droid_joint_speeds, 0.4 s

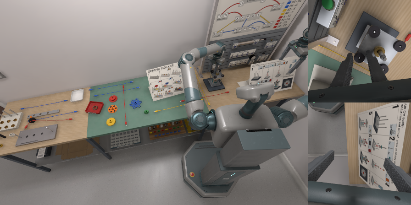R joints 141 65 -112 99 -65 111 -56, 487 -465 345, 0 0 -100, 100 1 0, 128. L joints 108 9 -106 76 -69 83 19, 662 -15 155, 0 0 -100, -69 -72 0, 34. Torso joints 605. Base. Camera -381 449 1192, 58 6 -82, -1 -100 -8

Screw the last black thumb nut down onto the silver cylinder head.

[0.00, 0.00, 0.00, 0.00, 0.00, 0.00, 0.00, 0.00, 0.00, 0.00, 0.00, -0.01, 0.00, 0.01, 0.00, 1.00, 0.000, 0.000, 0.000, 0.000]
